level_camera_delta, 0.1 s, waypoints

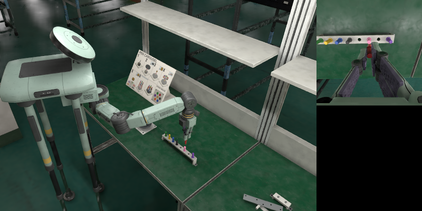R 157 1052 1121, 0 100 0, 63 0 -78, 8. Base. Camera 2013, 0 60 80, 100 0 0

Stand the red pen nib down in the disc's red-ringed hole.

R440491575500502500498 B500500500
